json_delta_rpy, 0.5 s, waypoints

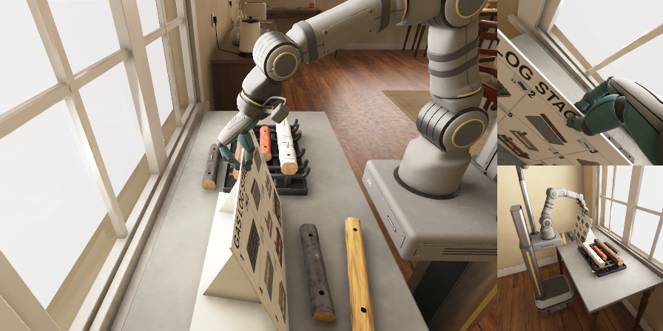R 513 116 1054, -24 0 -97, 97 -2 -24, 0, tips 13 31 104, 18 42 105, 3 42 104. Base. Camera 488 584 1373, 2 -83 -56, -100 -2 -1

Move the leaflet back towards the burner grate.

{"arm": {"position": {"x": 38.0, "y": 1.5, "z": -17.6}, "rotation": {"roll": 0.0, "pitch": -0.1, "yaw": 0.0}, "thumb": {"thumb_x": 1.2, "thumb_y": 10.1, "thumb_z": -3.3}, "index": {"index_x": -1.0, "index_y": -7.4, "index_z": -2.4}, "middle": {"middle_x": 0.5, "middle_y": -3.6, "middle_z": -2.0}}, "base": {"forward": 0.0, "left": 0.1, "turn_left": 0.0}}
